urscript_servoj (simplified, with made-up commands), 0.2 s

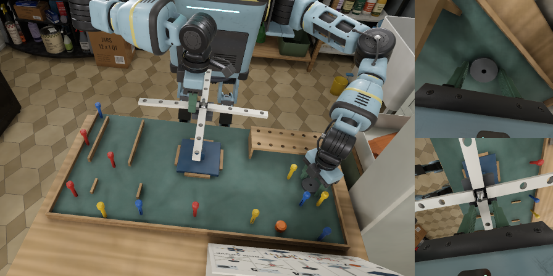R joints 122 14 -90 89 -78 95 -17, 470 -24 1101, 0 -3 -100, 100 2 0, 34. L joints 113 48 -122 79 -81 62 -32, 537 376 865, 0 0 -100, 87 49 0, 62. Torso joints 469. Base. Camera 1061 30 1630, -66 -1 -75, -8 99 7
right: servoj([2.1251, 0.2519, -1.5783, 1.5536, -1.3544, 1.6561, -0.2893])
right: rq_move(177)
left: servoj([1.9641, 0.8363, -2.1287, 1.3868, -1.4099, 1.0907, -0.5584])
left: rq_move(111)
set_torso([0.469])
set_base([0.000, 0.000, 0.0000])

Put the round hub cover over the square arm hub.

left: rq_move(150)
